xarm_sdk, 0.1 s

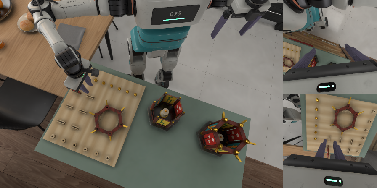R 351 -433 1022, 1 1 -100, 87 -49 0, 30. L 241 236 1183, 0 0 -100, 0 100 0, 128. Base. Camera 674 -260 1772, -32 10 -94, 16 99 5
right.set_servo_cartesian([351.4, -433.2, 1021.8, 179.8, -0.6, 60.6])
right.set_gripper_position(197)
left.set_servo_cartesian([241.5, 236.1, 1182.9, -179.9, 0.0, -180.0])
left.set_gripper_position(850)
base.move(0.0, 0.0, 0.0)

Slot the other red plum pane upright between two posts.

right.set_servo_cartesian([324.1, -479.8, 1017.0, 179.9, -0.2, 60.6])
right.set_gripper_position(224)
left.set_servo_cartesian([241.5, 236.2, 1182.9, -180.0, 0.0, -180.0])
